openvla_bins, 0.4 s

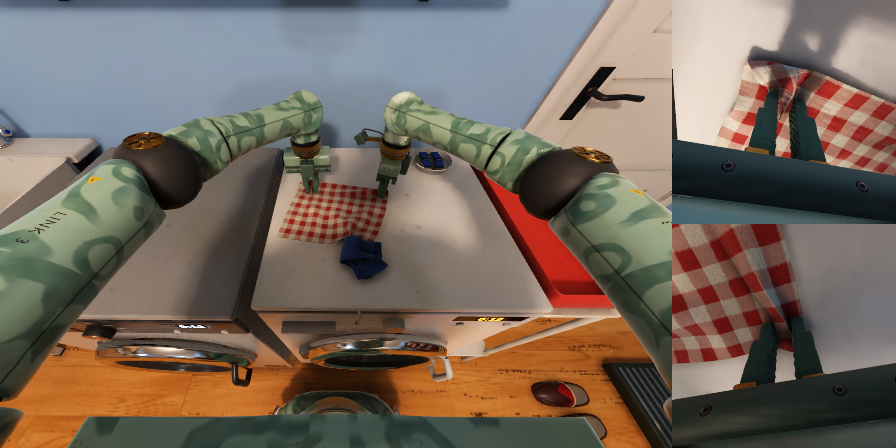R 127 -92 623, -6 63 77, 26 -74 63, 16. L -68 -99 630, 1 62 78, 100 -4 2, 13. Base. Head 0 52. Camera 1297, 0 -62 -78

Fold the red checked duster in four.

128 126 129 129 128 128 37 128 128 128 128 128 128 28 128 128 128 128 128
